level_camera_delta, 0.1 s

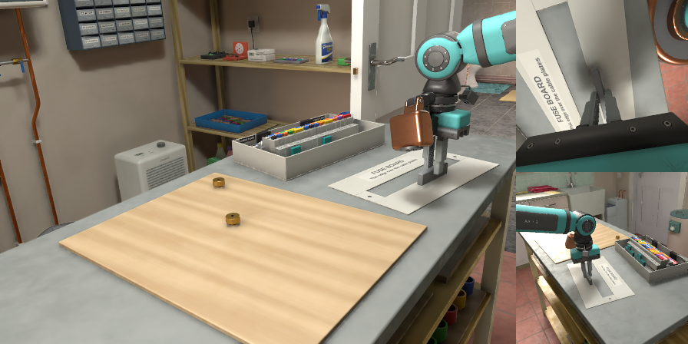R 343 346 895, 0 100 0, 64 0 -77, 12. Base. Camera 377, -2 35 94, 100 6 0

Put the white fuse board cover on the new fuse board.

R500494500500500500488
